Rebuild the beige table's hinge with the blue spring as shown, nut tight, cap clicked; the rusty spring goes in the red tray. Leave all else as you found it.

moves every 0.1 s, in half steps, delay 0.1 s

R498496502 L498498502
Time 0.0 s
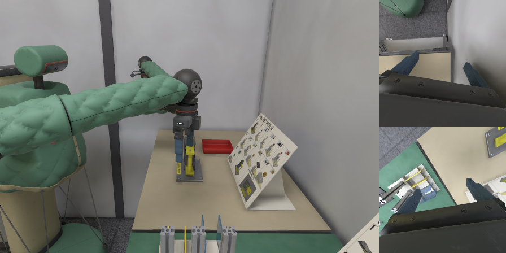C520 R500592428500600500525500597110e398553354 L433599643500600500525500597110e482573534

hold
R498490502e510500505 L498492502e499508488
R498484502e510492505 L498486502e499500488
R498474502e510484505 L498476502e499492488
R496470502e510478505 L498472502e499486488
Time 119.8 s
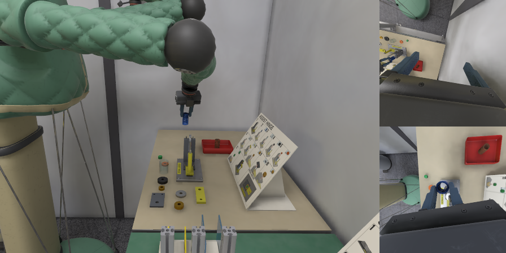C520 R500593531491592538597500523030e495508386 L421499638500600500498500600110e499473548

R524506419
R514520448
R503524476
hold
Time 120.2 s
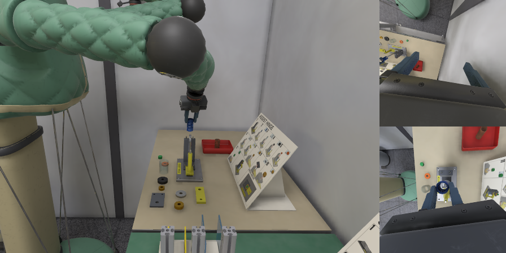C520 R505596516491592538597500524030e491510376 L421499638500600500498500600110e499473548

hold
hold
hold
hold
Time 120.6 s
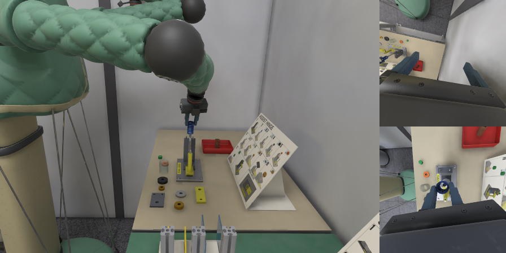C520 R505597516491592538597500523030e491510376 L421499638500600500498500600110e499473548

hold
R498498500
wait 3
R496512499e504506511
R496528499e503516513
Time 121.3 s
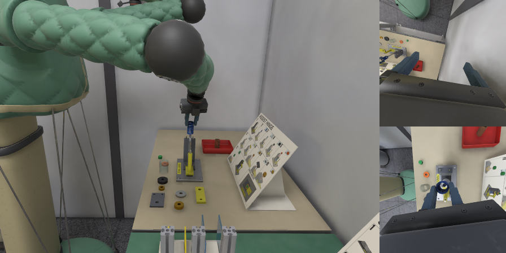C520 R505598516491592538597500523030e491510376 L421499638500600500498500600110e499473548

R496552499
R498570500
R498580500
R498578498
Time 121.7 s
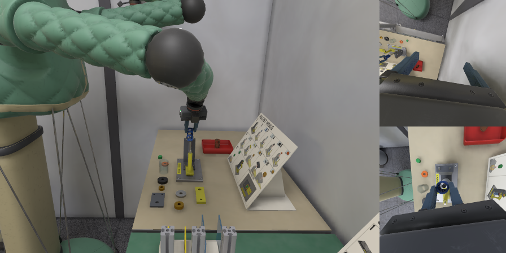C520 R505610516491592538597500523030e491518378 L421499638500600500498500600110e499473548

R497566497e500540518
R498548500e500530516
R496534499
R496524499
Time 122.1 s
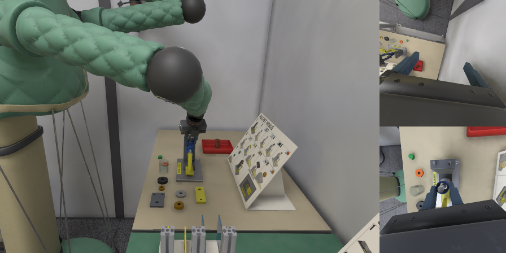C520 R505623516491592538597500523030e491524380 L421499638500600500498500600110e499473548

R498512498
hold
hold
hold
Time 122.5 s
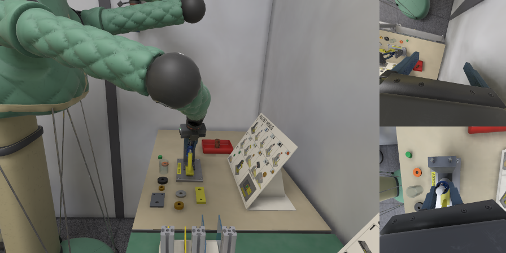C520 R505626516491592538597500523030e490526380 L421499638500600500498500600110e499473548

R496514499
R496532499
R496540499
R498534500
R498528500
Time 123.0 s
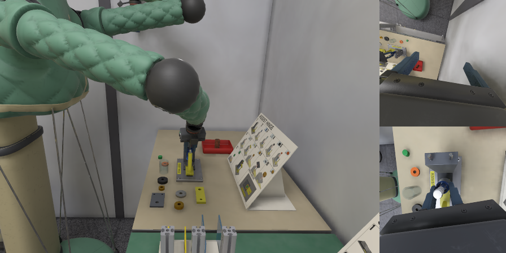C520 R505632516491592538597500523030e490530382 L421499638500600500498500600110e499473548

R496524499
R498512500
hold
hold
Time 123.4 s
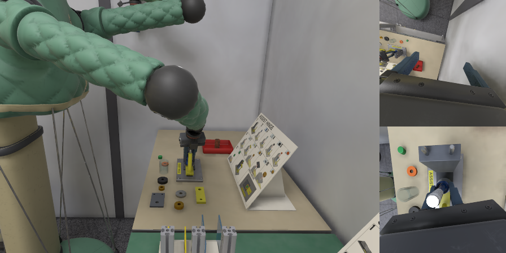C520 R505636516491592539597500523030e489532382 L421499638500600500498500600110e499473548

R498502498
R498502498498500500530
hold
hold
hold
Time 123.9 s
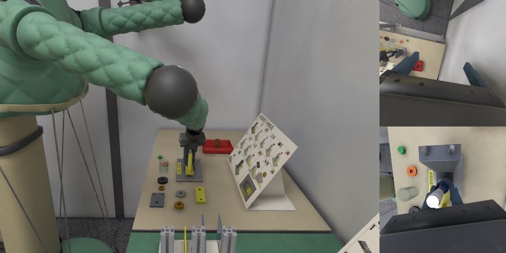C520 R505637516491592538597500523049e489533382 L421499638500600500498500600110e499473547

R498496500
hold
R496494499
R498478500e505488503
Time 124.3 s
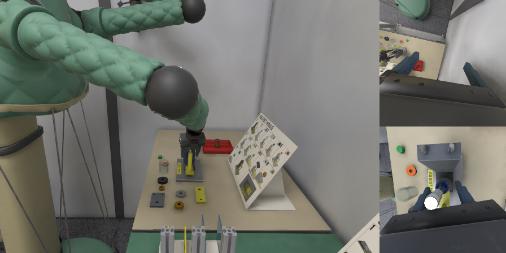C520 R505637516491592538597500523060e489532383 L421499638500600500498500600110e499473548

R498454500
R500420500
R496398499
R498384500e507438485
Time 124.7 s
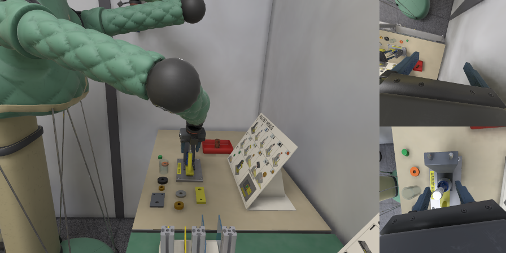C520 R505626516491592538597500523060e491524380 L421499638500600500498500600110e499473548

R492384498
R475412494
R452440487
R424474481
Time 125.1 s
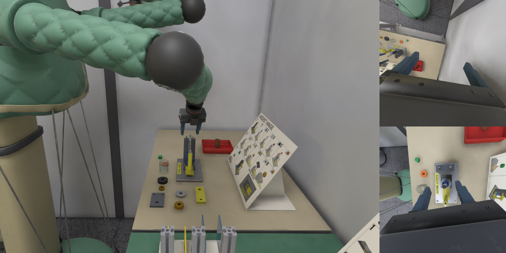C520 R502606515491592538597500523060e491514376 L421499638500600500498500600110e499473548

R407496475e487506475
R401524476e488520481
R409544478
R428568482
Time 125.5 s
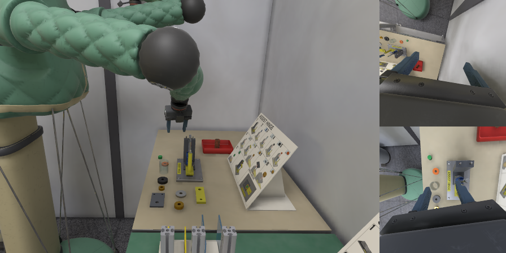C520 R484607511491592538597499523060e488517371 L421499638500600500498500600110e499473548

R450586487
R471596494e492564510
R484596497e493558513
R496574499e495544513
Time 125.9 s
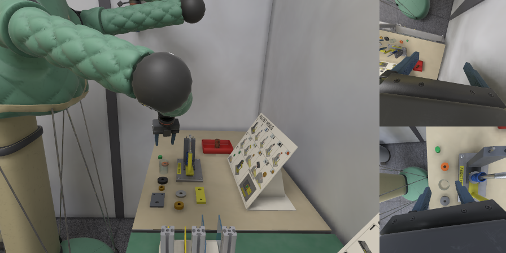C520 R475625509491592538597500523060e485530372 L421499638500600500498500600110e499473547

R498548500e496530509
R498522500e500512508
hold
hold
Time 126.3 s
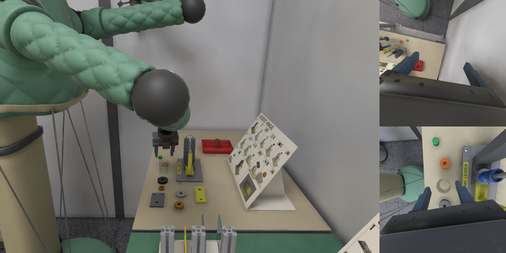C520 R475634509491592538597500524060e485533373 L421499638500600500498500600110e499473548

hold
hold
R498510500
R498524500
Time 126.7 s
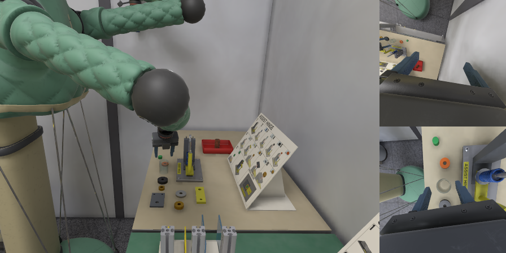C520 R475635509491592538597500523060e485534373 L421499638500600500498500600110e499473547

R496538501
R498542502
R498536500
R498524498
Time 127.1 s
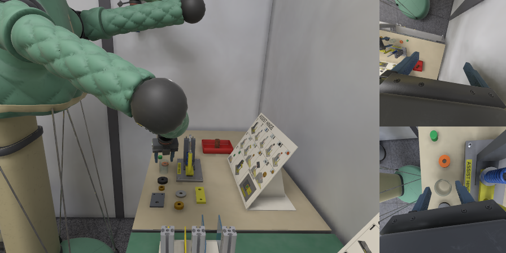C520 R475643509491592538597500523060e484539374 L421499638500600500498500600110e499473547

R496510499
hold
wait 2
R498498500500500500460
R498498500500500500460
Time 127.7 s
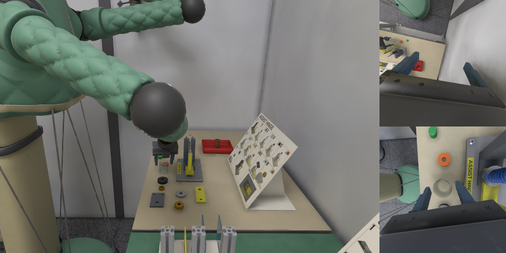C520 R475645509491592538597500523060e483540374 L421499638500600500498500600110e499473547

R498498500500500500460
R498496500500500500460
R498496500500500500490
R498498500500500500490
R498488498500500500490e505490503
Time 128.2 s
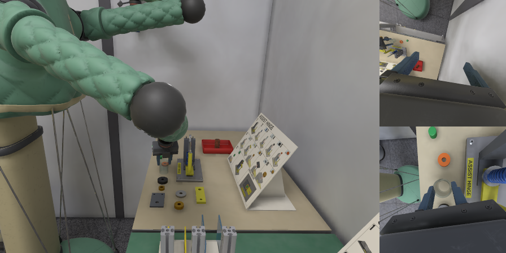C520 R475644509491592538597500523041e483540374 L421499638500600500498500600110e499473547

R496472499e508480502
R498442500e510464494
R496414499e510450490
R498396500e511440486
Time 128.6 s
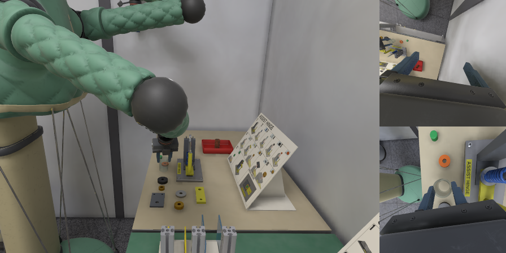C520 R475637509491592538597500523041e485534373 L421499638500600500498500600110e499473548

R498386502e511436486
R500386500e511432488
R504388501e510430490
R517392506e510434494
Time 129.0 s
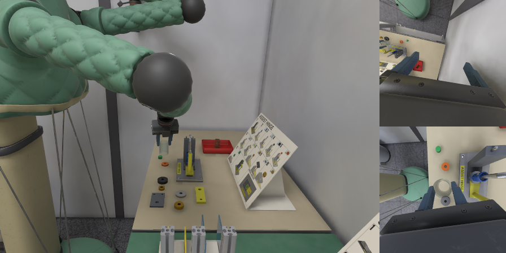C520 R475614509491592538597500523041e487520370 L421499638500600500498500600110e499473548

R537400510e510438500
R562418516e511448506
R584444520e513464515
R593468525e515484526
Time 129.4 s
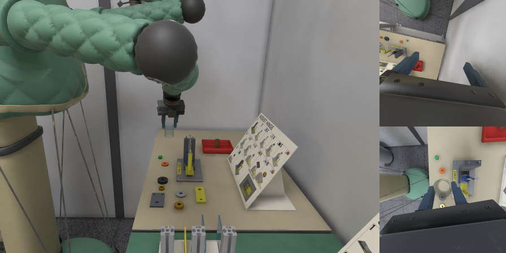C520 R485596511491592538597500523041e489508371 L421499638500600500498500600110e499473547

R597486525e516496530
R579502522
R548520513
R520524504
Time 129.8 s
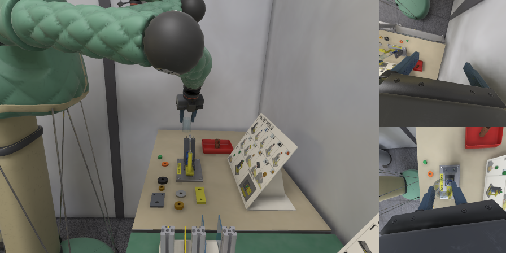C520 R503594516490592538597501524041e491508376 L422499638500600500498500600110e499473548

R504512499
hold
hold
hold
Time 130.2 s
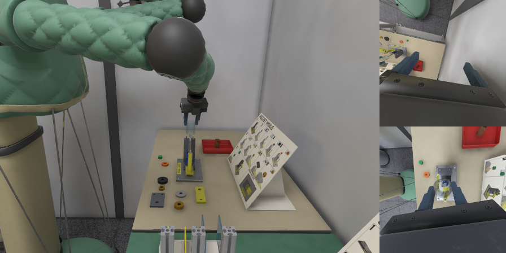C520 R505597516491592538597500523041e491509376 L421499638500600500498500600110e499473548

R498518500
R498542500
R496570499
R496584499e500554518
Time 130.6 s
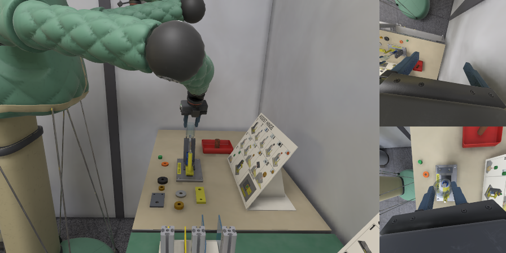C520 R505603516490592538597500523041e491514377 L421499638500600500498500600110e499473548

R496584499e500550518
R498572500e500544518
R498550500
R498534500
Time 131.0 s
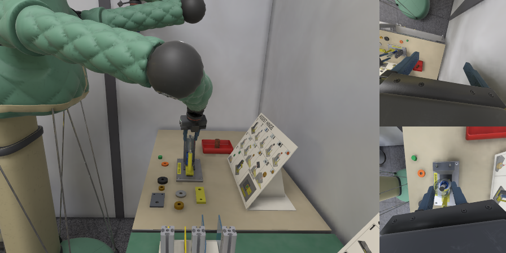C520 R505619516490592538597500523041e491522380 L421499638500600500498500600110e499473548

R496514499
R497504497
hold
hold
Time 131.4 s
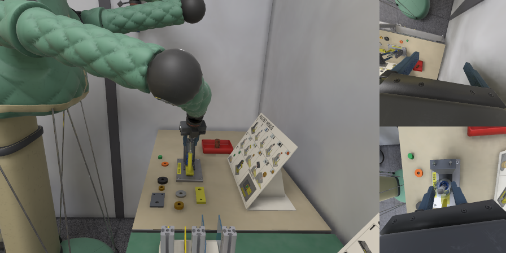C520 R505623516491592538597500523041e491524380 L421499638500600500498500600110e499473548

R498510500
R498524500
R498538500
R498540500
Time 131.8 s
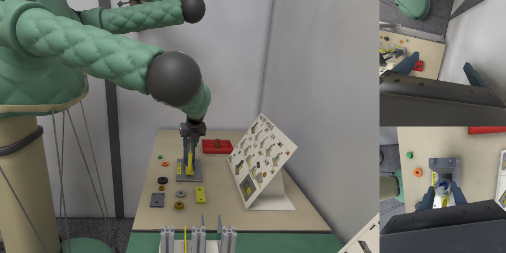C520 R505626516491592538597500523041e490527381 L421499638500600500498500600110e499473548

R496538499
R498528500
R498522500
R496518499e501514513
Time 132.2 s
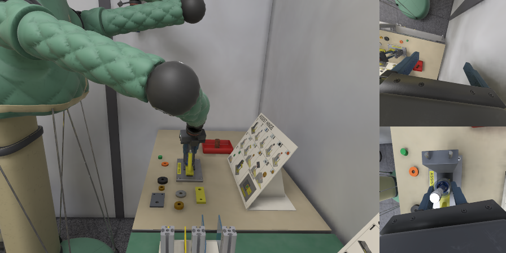C520 R505634516491592538597500523041e490531382 L421499638500600500498500600110e499473548

R496510499e502508511
hold
hold
hold
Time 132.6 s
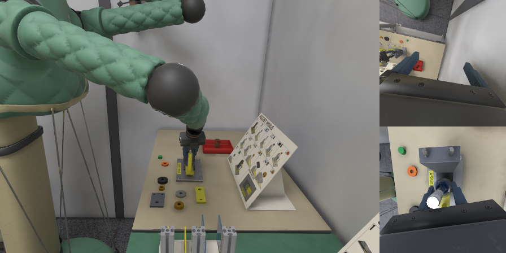C520 R505636516491592538597500523041e490531383 L421499638500600500498500600110e499473548

R498504498500500500527
hold
hold
hold
hold
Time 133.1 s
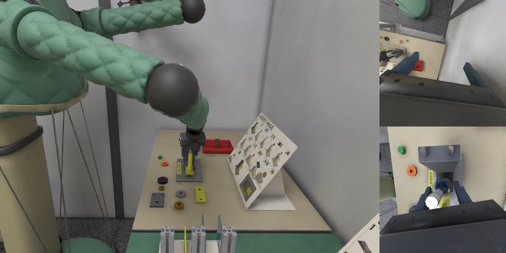C520 R505637516491592538597500524068e490532383 L421499638500600500498500600110e499473547

hold
R496492499
R496476499
R498456500
